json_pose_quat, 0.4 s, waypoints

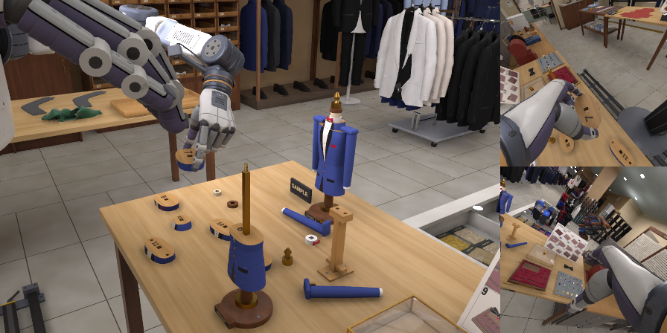R 449 -431 1366, 32 11 -94, 89 32 34, 96, tips 15 -12 123, 21 106 124, 4 106 125, -13 107 122, -28 104 102. L 444 135 1128, -41 -12 -91, -30 95 0, 52, tips 16 -2 125, 15 -92 126, 6 -45 62, -10 -43 56, -22 -41 51. Camera 551 -670 1458, 1 92 -40, 100 -1 0
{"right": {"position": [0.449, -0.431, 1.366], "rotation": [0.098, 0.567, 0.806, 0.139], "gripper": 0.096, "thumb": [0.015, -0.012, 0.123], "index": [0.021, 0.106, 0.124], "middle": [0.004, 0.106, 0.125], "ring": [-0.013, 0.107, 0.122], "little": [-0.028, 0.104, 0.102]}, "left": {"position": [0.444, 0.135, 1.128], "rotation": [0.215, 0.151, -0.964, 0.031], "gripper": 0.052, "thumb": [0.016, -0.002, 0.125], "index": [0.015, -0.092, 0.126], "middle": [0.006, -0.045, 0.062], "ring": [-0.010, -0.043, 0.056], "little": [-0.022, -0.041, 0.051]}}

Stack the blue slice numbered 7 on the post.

{"right": {"position": [0.449, -0.431, 1.367]}, "left": {"position": [0.545, 0.022, 1.202], "rotation": [0.209, 0.251, -0.943, 0.055], "gripper": 0.036, "thumb": [0.016, -0.023, 0.125], "index": [0.016, -0.072, 0.126], "ring": [-0.010, -0.044, 0.055], "little": [-0.021, -0.041, 0.052]}}
